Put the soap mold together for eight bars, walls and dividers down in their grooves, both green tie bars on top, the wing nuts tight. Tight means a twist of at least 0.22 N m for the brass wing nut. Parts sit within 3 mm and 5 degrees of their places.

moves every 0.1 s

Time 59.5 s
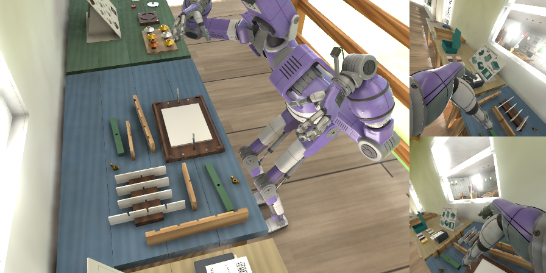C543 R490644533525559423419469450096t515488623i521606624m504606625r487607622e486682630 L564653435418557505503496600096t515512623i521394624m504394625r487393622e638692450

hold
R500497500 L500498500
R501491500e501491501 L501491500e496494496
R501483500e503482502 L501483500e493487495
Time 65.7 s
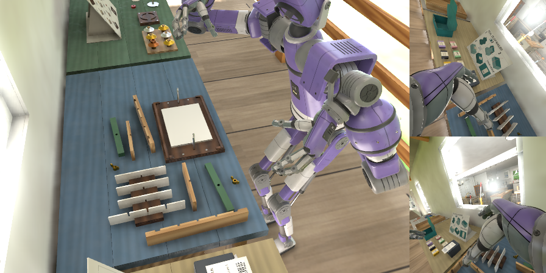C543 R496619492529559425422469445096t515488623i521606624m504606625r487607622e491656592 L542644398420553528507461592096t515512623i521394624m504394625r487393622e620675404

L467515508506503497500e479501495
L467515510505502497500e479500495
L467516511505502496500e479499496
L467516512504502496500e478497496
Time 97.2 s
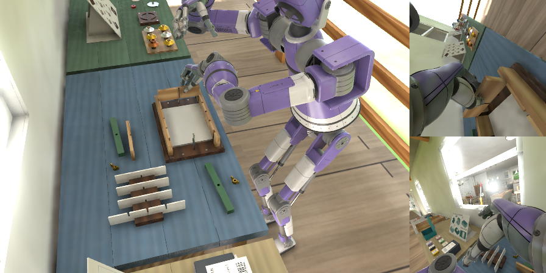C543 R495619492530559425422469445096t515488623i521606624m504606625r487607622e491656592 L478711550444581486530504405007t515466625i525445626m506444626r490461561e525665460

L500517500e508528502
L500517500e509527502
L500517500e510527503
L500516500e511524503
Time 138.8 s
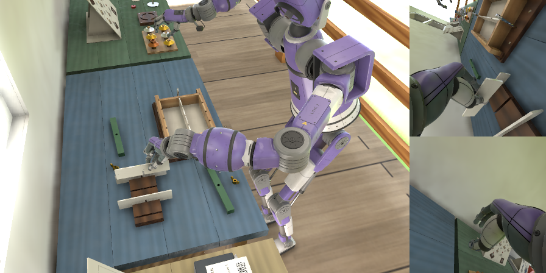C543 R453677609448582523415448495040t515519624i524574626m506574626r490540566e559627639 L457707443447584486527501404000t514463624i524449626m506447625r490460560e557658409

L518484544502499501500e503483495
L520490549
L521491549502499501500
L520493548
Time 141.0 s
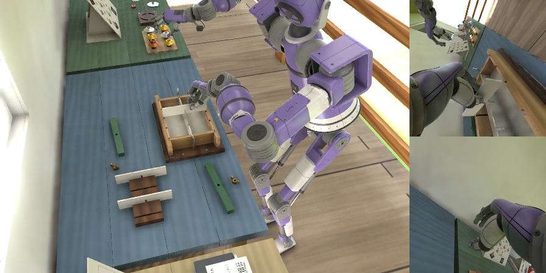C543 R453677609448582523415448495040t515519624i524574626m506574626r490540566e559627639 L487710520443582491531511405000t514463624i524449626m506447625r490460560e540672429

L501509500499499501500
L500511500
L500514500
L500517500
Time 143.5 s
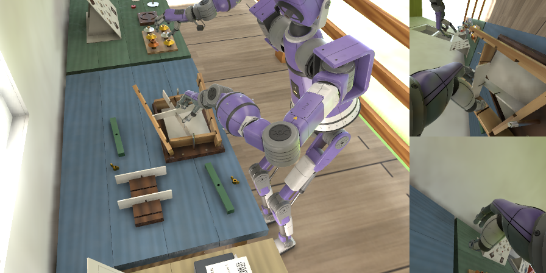C543 R453678610448582523415448496040t515519624i524574626m506574626r490540566e559627639 L480704496442581493526510404057t515474625i524401622m506403627r490460565e551659413

L483505433496497496500i499525501m500538493
L500500497500500500500t500504500i497539501m498548492 B500500500
L502502503501499501500t500516500i494539504m496547495
Li499510501m500493500
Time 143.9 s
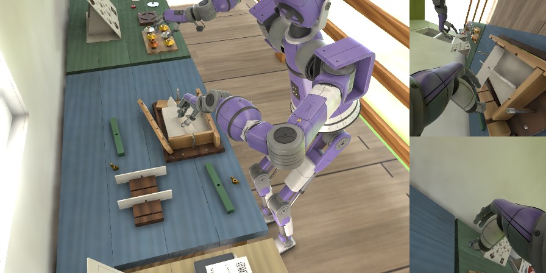C543 R453677608448582523415448495040t515519624i524574626m506574626r490540566e559627639 L479704491442581495525512404033t515482625i522428623m505440620r490460566e553657411

Li501490503m501478505
Li502490502m501481504
Lm501490502
hold
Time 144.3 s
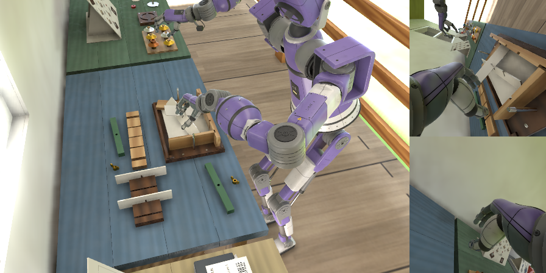C543 R453677609448582523415448496040t515519624i524574626m506574626r490540566e559627639 L479704492442581495525511404057t515489625i524417625m506418626r490460566e553657411

Lm500498500
Lt500497500i500501500m500502500
L498498492500500499500t500491500i500507500m500508500
L494496479499500499500t500488500i500512500m500512500
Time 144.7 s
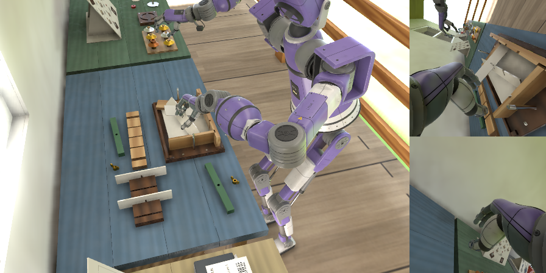C543 R453677609448582523415448496040t515519624i524574626m506574626r490540566e559627639 L478703490443582495525511404048t515484625i524421625m506422626r490460566e554656410

L490493465498500499500t500489500i500512500m500512500
L487491454498500499500t500496500i500505500m500506500
L486490449498499499500t500497500i500505500m500504500
L485492448498499498500t500500499i500501500
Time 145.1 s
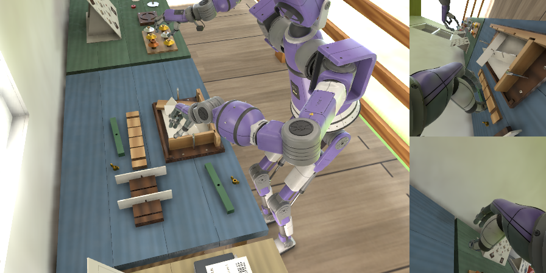C543 R453677609448582523415448496040t515519624i524574626m506574626r490540566e559627639 L473700471444582492525508404031t515477625i524431625m506431626r490460566e560648405

L485495447497500498500t500495499i500503500m500504499r500500499
L484498446497500498500t500497500m500501500r500500501
L485503448t500497500m500502499r501500500
L485506448497499499500t499500500m500498500r500500501e505508498
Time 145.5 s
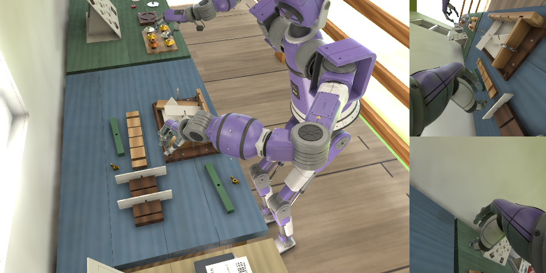C543 R453677609448582523415448496040t515519624i524574626m506574626r490540566e559627639 L467700448446584489526504403025t516474624i524432625m506434625r490460566e565649403

L486510449497499499500m500499500e500507500
L486513451497500499500
L489522460498500499500
L492530471498500499500
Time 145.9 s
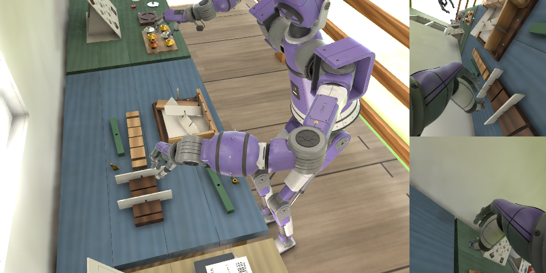C543 R453677609448582523415448496040t515519624i524574626m506574626r490540566e559627639 L463707429448584487526501403027t515474624i524433625m506432625r490460566e564654404

L495534482
L497529492499499500500
L500520498
hold
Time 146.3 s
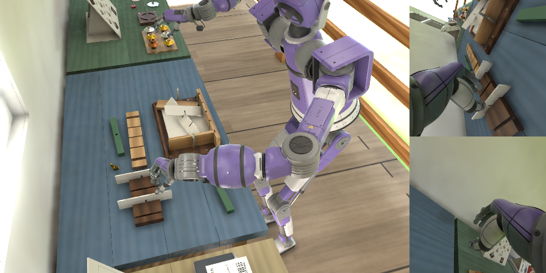C543 R453677609448582523415448496040t515519624i524574626m506574626r490540566e559627639 L462717426448584485527500404027t515474624i524433625m506432625r490460566e562660406

L500501500
hold
Li500501500m500501500
L498505499t500496500i500505500m500505500
L495511496e494504505
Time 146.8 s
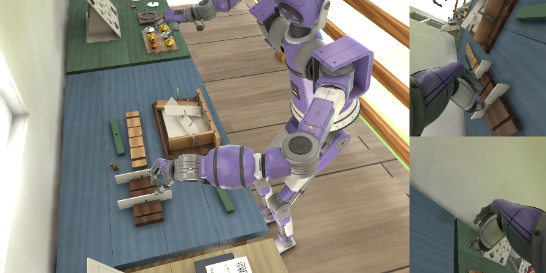C543 R453677609448582523415448496040t515519624i524574626m506574626r490540566e559627639 L461718426448584485527499404022t515472624i524435625m506435625r490460566e562661406

L494516496i500505500m500505500e493507507
L494518496500500501500t500497500i500505500m500505500e493509507
L495518498t500497500i500505500m500505500
L496515498t500497500i500505500m500505500
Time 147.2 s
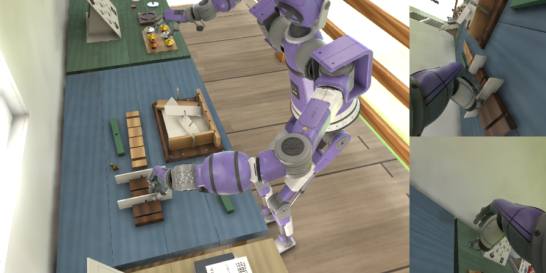C543 R453677609448582523415448496040t515519624i524574626m506574626r490540566e559627639 L459726424447584485527500404012t515468624i524441626m506441625r490460566e559664409

L497509499t500497500i500505500m500505500
L498504500t500496500i500505500m500505500
Li500506500m500505500
Lt500496501m500505500
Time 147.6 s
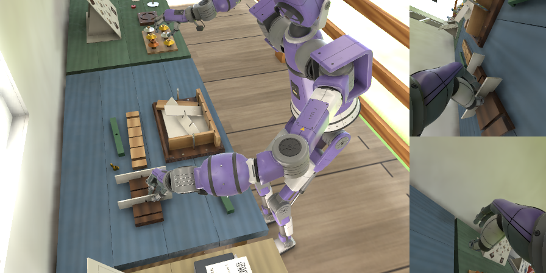C543 R453677609448582523415448496040t515519624i524574626m506574626r490540566e559627639 L458727424447584485527500404003t515465624i524447626m506447626r490460566e558666410

Lt500496501m500503500
Lt500497499i499503499m500501499
Lt501492497i498505498m500503498r500500498
Lt501488495i498507497m499505497r500500497
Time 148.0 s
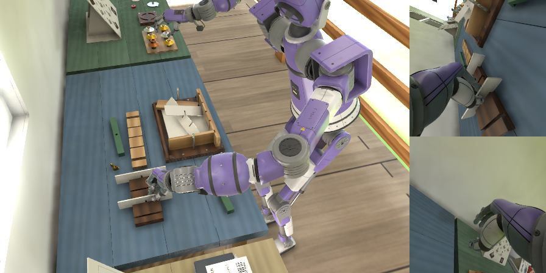C543 R453677609448582523415448496040t515519624i524574626m506574626r490540566e559627639 L458727424447584485527500404001t515464624i524448626m506448625r490460565e558666410

Lm499505497
Lt501487496i498509497m499507497r500500497
L500496499r500500497
L500490500
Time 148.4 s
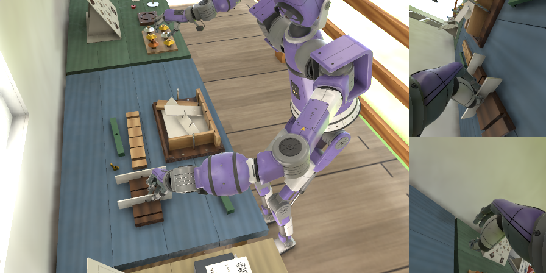C543 R453677609448582523415448496040t515519624i524574626m506574626r490540566e559627639 L458726424447584485527500404000t515463624i524449626m506449625r490460561e558666410

L500484500i498508497r500499497
L500480500
L500485500
L500493500t502486495i498506498r500499497
